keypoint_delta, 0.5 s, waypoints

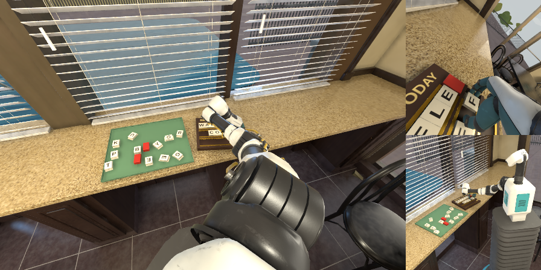R 175 640 650, 0 100 0, 100 0 2, 50, tips 15 14 124, 24 79 125, 6 80 126, -10 41 66, -21 39 60. Base. Head -56 46. Camera 676, 0 72 69, 100 0 0

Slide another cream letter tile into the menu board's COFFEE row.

R480481498496500500505499502t501499500i500500500m500501500r500499499l501501500 B500500500 E501500
